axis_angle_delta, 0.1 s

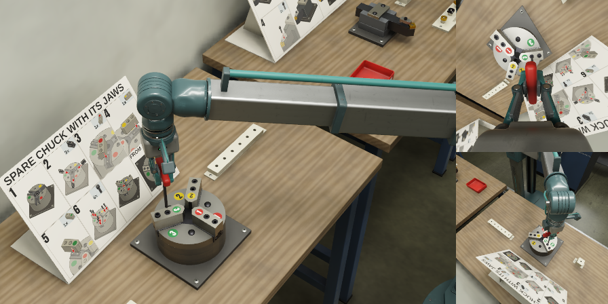R 648 -690 253, 0 0 -100, 82 -57 0, 14. Base. Camera 1376 56 1390, -55 -43 -72, -61 79 -1

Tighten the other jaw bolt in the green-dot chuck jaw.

position: 0.2 -0.1 0.3; rotation: 0.00 0.00 1.00 36.5; gripper: 0.0
